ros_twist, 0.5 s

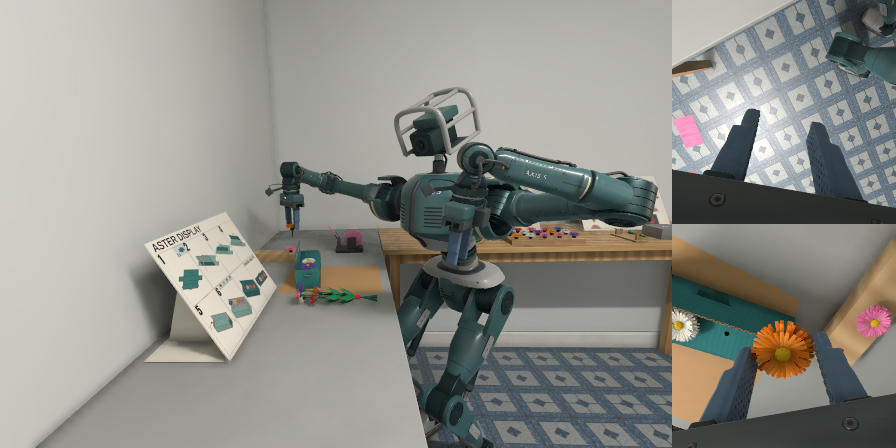R 391 -390 178, 1 -2 -100, 3 -100 2, 48. L 351 315 203, 2 -15 -99, -98 -21 1, 40. Base. Camera 950 745 416, -55 -82 -19, -83 56 -4

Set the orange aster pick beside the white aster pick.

right_twist: {linear: {x: -0.033, y: 0.155, z: -0.068}, angular: {x: 0.00, y: -0.01, z: 0.46}}
right_gripper: {position: 0.045}
left_twist: {linear: {x: 0.000, y: 0.000, z: 0.000}, angular: {x: 0.00, y: 0.00, z: 0.00}}
left_gripper: {position: 0.040}
cmd_vel: {linear: {x: 0.000, y: 0.000}, angular: {z: 0.000}}
